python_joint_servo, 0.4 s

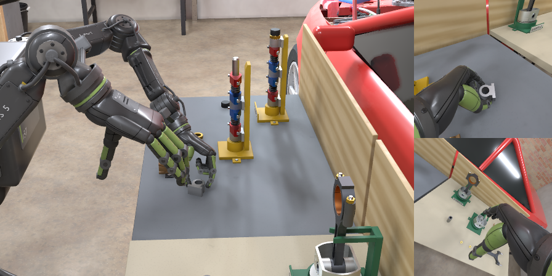R joints 129 81 -84 99 92 -98 18, 398 -447 379, 0 0 -100, 100 0 0, 96, tips 15 -12 123, 21 106 124, 4 106 125, -13 107 122, -28 104 102. L joints 92 48 -120 110 39 -23 98, 482 94 23, -8 -49 -87, -99 16 0, 22, tips 16 -21 124, 15 -72 125, 6 -44 74, -10 -40 66, -22 -39 60. Torso joints 331. Base. Camera 486 -1194 816, 1 89 -46, 100 -2 -2
right.servo_j([2.247, 1.419, -1.462, 1.724, 1.598, -1.708, 0.308])
right.gripper.move(0.096)
right.move_thumb(0.015, -0.012, 0.123)
right.move_index(0.021, 0.106, 0.124)
right.move_middle(0.004, 0.106, 0.125)
right.move_ring(-0.013, 0.107, 0.122)
right.move_little(-0.028, 0.104, 0.102)
left.servo_j([1.597, 0.838, -2.101, 1.918, 0.679, -0.409, 1.711])
left.gripper.move(0.022)
left.move_thumb(0.016, -0.021, 0.124)
left.move_index(0.015, -0.072, 0.125)
left.move_middle(0.006, -0.044, 0.074)
left.move_ring(-0.010, -0.040, 0.066)
left.move_little(-0.022, -0.039, 0.060)
torso.move(0.331)
base.move(0.000, 0.000, 0.000)

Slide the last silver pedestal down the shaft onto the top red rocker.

left.servo_j([1.587, 0.836, -2.096, 1.916, 0.669, -0.414, 1.713])
left.gripper.move(0.014)
left.move_thumb(0.016, -0.026, 0.124)
left.move_index(0.014, -0.069, 0.125)
left.move_ring(-0.010, -0.041, 0.066)
left.move_little(-0.021, -0.039, 0.060)
